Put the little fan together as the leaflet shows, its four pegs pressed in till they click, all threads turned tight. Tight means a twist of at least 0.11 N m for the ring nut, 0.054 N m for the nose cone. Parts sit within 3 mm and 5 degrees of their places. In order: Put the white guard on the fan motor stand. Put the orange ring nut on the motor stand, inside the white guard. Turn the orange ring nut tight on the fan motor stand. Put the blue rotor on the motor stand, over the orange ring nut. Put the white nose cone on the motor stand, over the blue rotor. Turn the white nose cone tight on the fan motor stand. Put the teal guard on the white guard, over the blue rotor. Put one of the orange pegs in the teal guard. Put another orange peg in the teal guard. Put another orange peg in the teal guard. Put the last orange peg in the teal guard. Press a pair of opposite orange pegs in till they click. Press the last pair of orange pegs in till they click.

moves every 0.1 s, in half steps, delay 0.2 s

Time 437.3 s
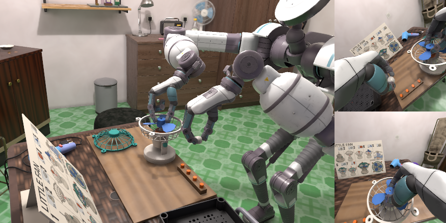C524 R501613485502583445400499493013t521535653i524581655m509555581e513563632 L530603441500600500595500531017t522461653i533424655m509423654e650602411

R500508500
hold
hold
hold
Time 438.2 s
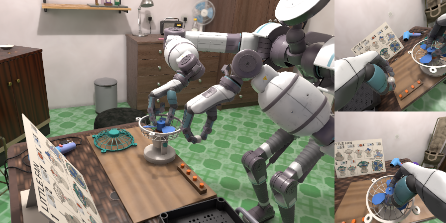C524 R501615485502583445400498493014t521534653i523582655m509555581e513564631 L528603444499600501591500542017t522461653i534424654m509423654e645603412

R498474511498496499500i500501500 L459498561501436504500e399486541
R498458525486484495500t500494500i499505500m500500501 L458498564501432504500e403452532
R496452542477472489500t500491500i499508500m500499506 L460498563500434502500e407418523
R483470566477474489500t500493500i499507500m500500507 L465496558500442502500e424386510
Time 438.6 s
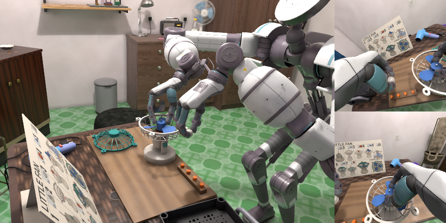C524 R501611486504583444400499491016t521533653i523583655m509555581e514563636 L521603454497600502569501572017t522461653i534424654m509423654e626600419

R470498579482480492500m500500507 L471496548500452502500e441366504
R462518581484486496500m500500506 L473496540502456501500e450362508
R462546571484486494500 L471498542504452501500e437362530
R461576561480482493500 L465496550505444503500e429364548
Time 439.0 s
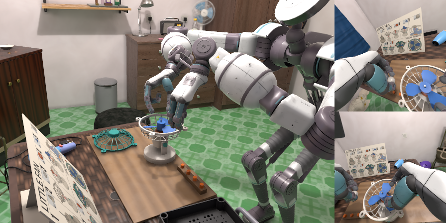C524 R497607499518574435403503475027t521525653i522591655m509554589e520565659 L514603465495600500536502593017t522461653i534424654m509423654e613575422

R472602528478480493500m500500501 L460496557505438503500e422370569
R488610484476482494500 L459496559505436503500e423390581
R506600457480484495500 L462498555507438502500e430416583
R511582454484488496500 L468506547507444502500e440444576
